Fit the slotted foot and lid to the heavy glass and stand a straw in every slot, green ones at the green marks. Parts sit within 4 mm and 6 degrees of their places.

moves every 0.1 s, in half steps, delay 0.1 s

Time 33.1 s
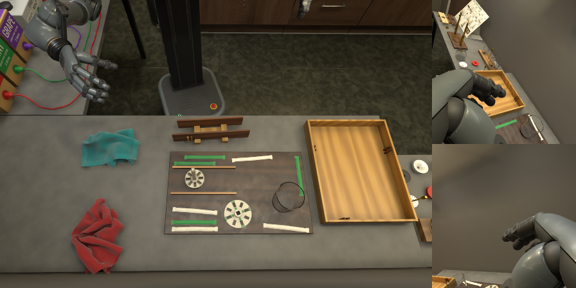C566 R427642364588547490506468405096t517487622i529606624m506607625r482607621e378670472 L547621413465547419406482530096t517513622i529394624m506393625r482393621e589595532

hold
Lm500502500
Lm500519499r501511502
Lm500544486r504542495
Li500501500m500556464r505564468
Lm500543457r504553450
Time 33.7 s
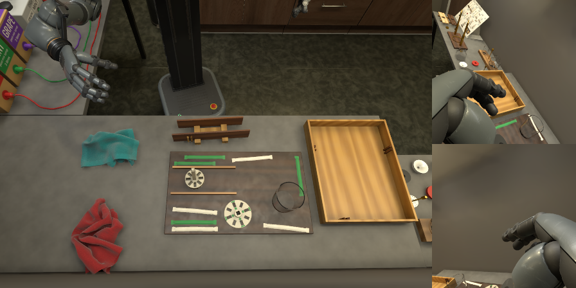C566 R427642364588547489506468405096t517487622i529606624m506607625r482607621e378670472 L547621413465547419406482530087t517513622i529394624m506425618r484420621e589595532

Lm500520467r501526455
hold
Lm500502493r500501493
Lm500501496r500500495
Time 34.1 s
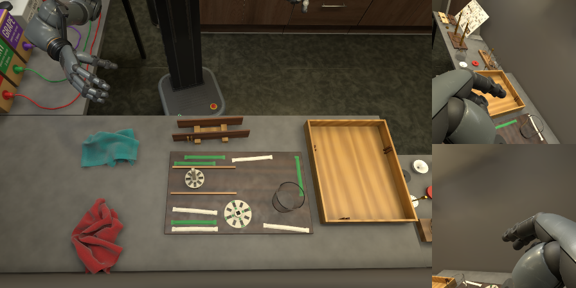C566 R427642364588547489506468405096t517487622i529606624m506607625r482607621e378670472 L547621413465547419406482530071t517513622i529395624m506456579r487460571e589595532

Lm500500497 B502500504
B506500514
B513500528
R504502496 L504502499 B519501543
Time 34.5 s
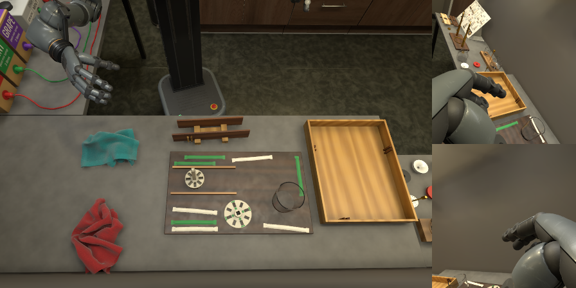C566 R431642362588546491508468406096t517487622i529606624m506607625r482607621e379670470 L550621414467547418406482528071t517513622i529395624m506456575r487460567e589595533

R508502494 B525501555
B530502564
B533502569
L503500500 B534502574
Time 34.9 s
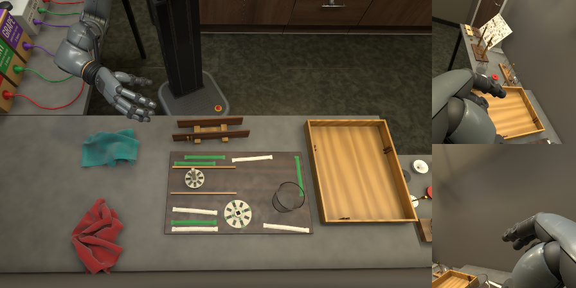C566 R461642348588546506523468408096t517487622i529606624m506607625r482607621e390671448 L570621419481547414402482512071t517513622i529395624m506456575r487460567e588596543

B536503576
B536503576
B534503572
B530502564
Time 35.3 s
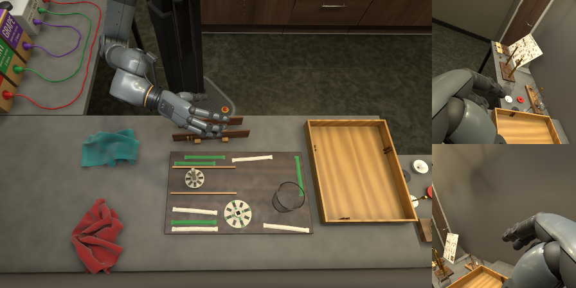C566 R504642338585546526544468416096t517487622i529606624m506607625r482607621e412670420 L594621432501547412402482490071t517513622i529395624m506456575r487460567e584596557

B527502556
L494498503 B522501545
B516501533
B509501519
